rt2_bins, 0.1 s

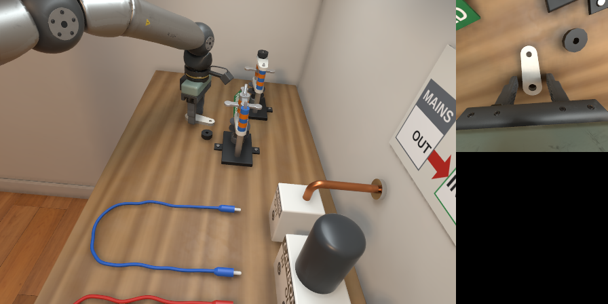R 762 74 19, 0 0 -100, -91 -41 0, 51. Base. Camera 252 -438 493, 62 45 -64, 66 -75 10

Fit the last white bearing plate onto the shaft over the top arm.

0 128 129 127 128 128 128 136 128 128 128
